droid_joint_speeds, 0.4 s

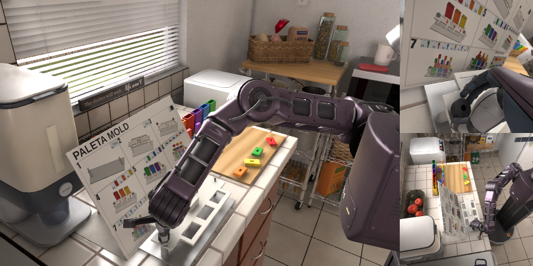R joints 108 -20 -136 69 107 -81 144, 503 73 77, 0 0 -100, 39 -92 0, 30, tips 11 16 104, 19 60 105, 5 56 105, -8 36 48, -18 35 43. Torso joints 728. Base. Camera 292 556 643, 23 -85 -48, -96 -28 3

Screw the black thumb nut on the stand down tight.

[-0.11, 0.73, 0.54, 1.06, -1.59, 0.33, -0.78, 0.60, -0.001, 0.006, 0.000, 0.000, 0.000, 0.000, 0.003, -0.003, 0.000, 0.000, -0.002, 0.008, 0.000, -0.005, 0.009, 0.002, 0.000, 0.000, 0.000]
